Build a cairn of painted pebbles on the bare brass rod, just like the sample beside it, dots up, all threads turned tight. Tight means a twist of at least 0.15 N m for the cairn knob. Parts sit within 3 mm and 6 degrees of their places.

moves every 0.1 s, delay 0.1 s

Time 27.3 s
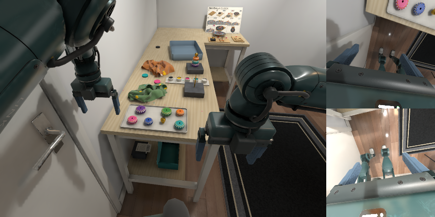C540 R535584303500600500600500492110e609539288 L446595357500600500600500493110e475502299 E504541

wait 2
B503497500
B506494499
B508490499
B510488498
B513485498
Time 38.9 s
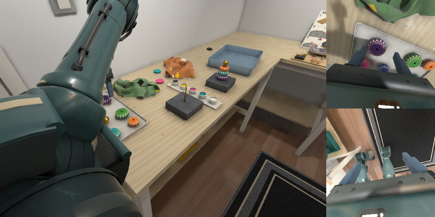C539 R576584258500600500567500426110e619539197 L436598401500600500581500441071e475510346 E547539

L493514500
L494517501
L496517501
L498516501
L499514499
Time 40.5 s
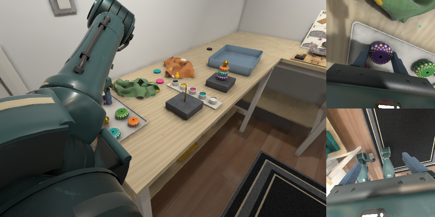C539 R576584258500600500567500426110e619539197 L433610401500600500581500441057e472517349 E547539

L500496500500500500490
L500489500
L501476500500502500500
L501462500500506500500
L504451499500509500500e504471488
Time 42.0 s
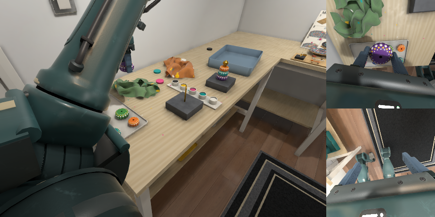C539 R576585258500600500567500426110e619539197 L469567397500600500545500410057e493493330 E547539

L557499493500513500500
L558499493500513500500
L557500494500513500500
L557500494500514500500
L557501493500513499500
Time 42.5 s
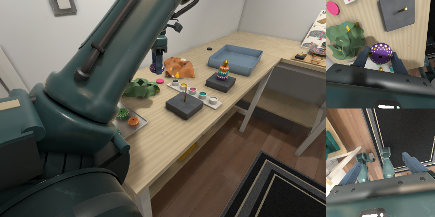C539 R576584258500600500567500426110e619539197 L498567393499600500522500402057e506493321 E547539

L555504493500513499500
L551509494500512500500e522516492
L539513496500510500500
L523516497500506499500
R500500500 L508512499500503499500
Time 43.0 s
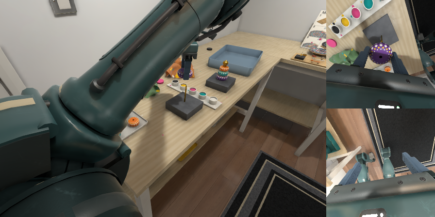C539 R576585258500600500567500426110e619539197 L523572389499600499501499400057e517500316 E547539

L502506500
hold
hold
L499499500
hold
hold
L499499500
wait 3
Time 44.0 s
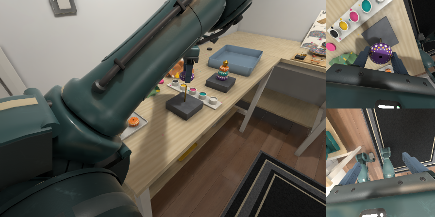C539 R576585258500600500567500426110e619539197 L524574389500600499499499400057e518501317 E547539

L500505500
L501511500501500500500
L502516499
L502516499
L501513500
L500511500
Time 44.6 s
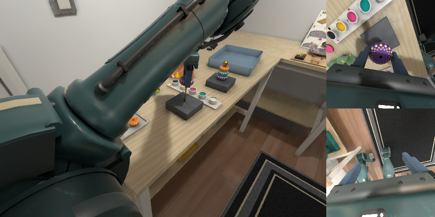C539 R576585258500600500567500426110e619539197 L525580389500600500500500400057e519503317 E547539

L500512500
L500516500e507513502
L500524500
L500530500
L500532500
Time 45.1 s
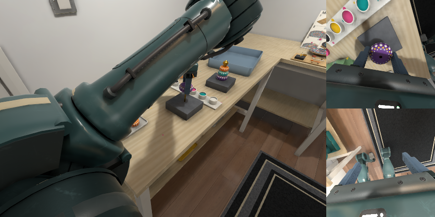C539 R576585258500600500567500426110e619539197 L525588389500600500500500400057e521509318 E547539

L500530500
L500522500
L500513500
L500505500
hold
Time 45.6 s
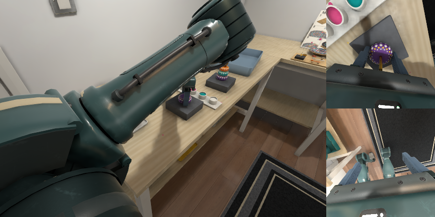C539 R576585258500600500567500426110e619539197 L525601389500600500500500400057e523515320 E547539

hold
L500501500500500500513
hold
hold
hold
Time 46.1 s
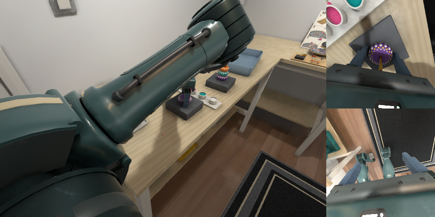C539 R576585258500600500567500426110e619539197 L525602389500600500500500400070e523516321 E547539

L500496500
L500490500
L500478500
L500466500
L498456499e494477492
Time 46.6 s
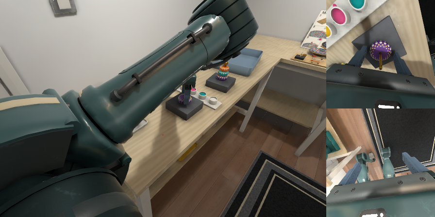C539 R576585258500600500567500426110e619539197 L525596389500600500499500400070e523513319 E547539

L495452496
L484458490499501500491
L469473481
L458486474499502500500
L454494472e492475483
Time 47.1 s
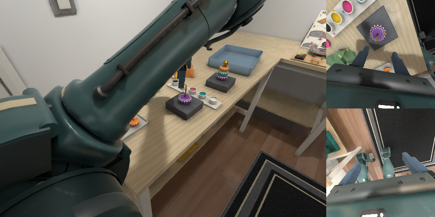C539 R576585258500600500567500426110e619539197 L516576384500600500499500400061e520501313 E547539

L453498471500502500500e489476485
L453500471500502500500e488479488
L453500471499502500500e488482490
L454500472499502501500e486482493
L454502472500502501500
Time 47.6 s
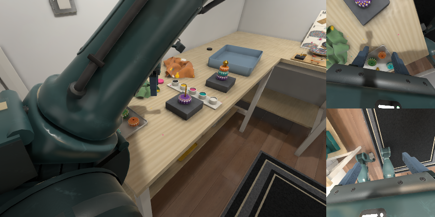C539 R576585258500600500567500426110e619539197 L491575369501600500495500400061e514489306 E547539

L453502472500502500500
L454505472499502500500
L455510473499502500500
L458519474500502501500e475489511
L463528477500502501500e471492518
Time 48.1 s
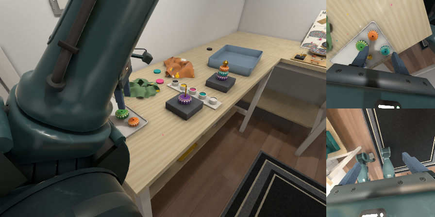C539 R576585258500600500567500426110e619539197 L467578355501600500492500400061e504481305 E547539

L472535483500502500500e471499525
L482540489e472506530
L491537494500501501500e478508527
L497527498500501501500
L499515499
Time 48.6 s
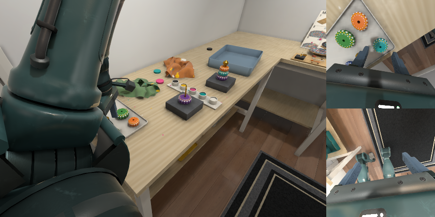C539 R576585258500600500567500426110e619539197 L456596348500600500489500401061e490480318 E547539

L500506500
hold
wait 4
L501500501
hold
hold
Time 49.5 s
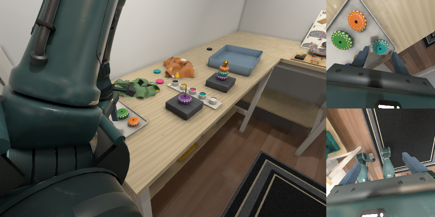C539 R576585258500600500567500426110e619539197 L456599348500600500489500401061e488482321 E547539

hold
L499507500500504500500
L498514500500507500500
L498519501500506499500
L499520501500503500500
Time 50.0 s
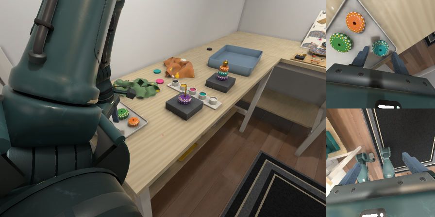C539 R576585258500600500567500426110e619539197 L455601348500600500484500401061e485482323 E547539

L500518500500501500500
L500515500
L500509500
hold
hold
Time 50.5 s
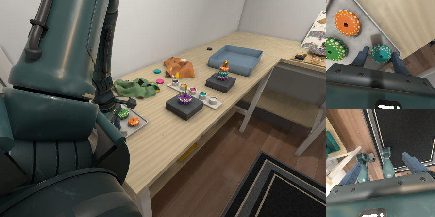C539 R576585258500600500567500426110e619539197 L455610349500600500481500402061e479486330 E547539

hold
L500500500500500500460
L500500500500500500460
L500500500500500500460
L500500500500500500490
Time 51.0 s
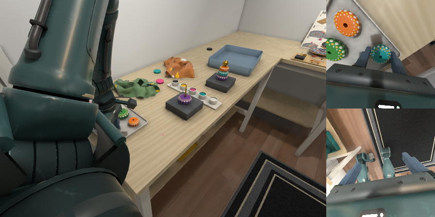C539 R576585258500600500567500426110e619539197 L455610349500600500481500402051e478486330 E547539

L500498500500500500490
L500492500500500500490
L500484501
L501470501
L501458501500498500500
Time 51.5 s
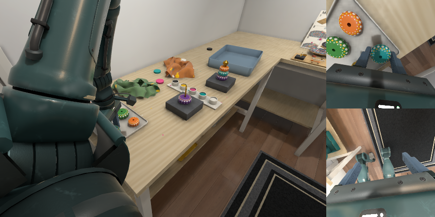C539 R576585258500600500567500426110e619539197 L455605349500600500481500402051e481485327 E547539

L506449503
L512448507500497501500
L520452513500497501500e533495465
L528457517500497500500e528500471
L535467522500497500500e525505480
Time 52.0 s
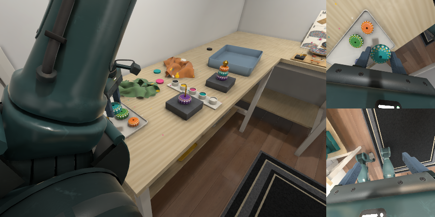C539 R576585258500600500567500426110e619539197 L462580353500600501485500401051e498479309 E547539

L542477526500497500500e524510488
L547487528500497500500e522514496
L548494529500497500500e520516502
L548498529500497499500e517517506
L548500529500497499500e515518508
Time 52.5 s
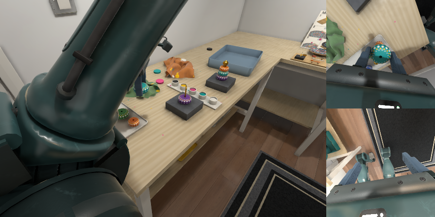C539 R576585258500600500567500426110e619539197 L485571366499600500491500400051e511484303 E547539

L548500529501496499500e514519509
L548500530501497500500e512519511
L548501530501497500500e510520514
L548503529500497500500e508522517
L544508527500497499500
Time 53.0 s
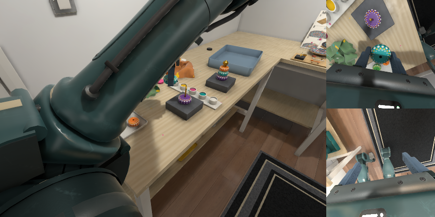C539 R576585258500600501567500426110e619539197 L511572381499600500496500400051e518494308 E547539

L539512524501497499500
L525514516
L512514508
L503509503
hold
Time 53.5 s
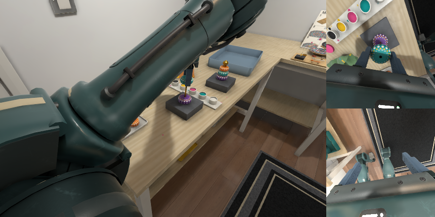C539 R576585258500600500567500426110e619539197 L525578389500600500499500400051e521505316 E547539

hold
hold
L500503500
L501508500
L501510500
L500510500
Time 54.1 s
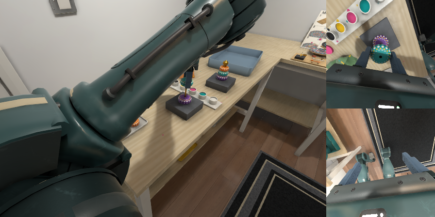C539 R576585258500600500567500426110e619539197 L525581389500600500499500400051e521506317 E547539

L500513500
L500518500
L500524500
L500526500
L500522500e501509505
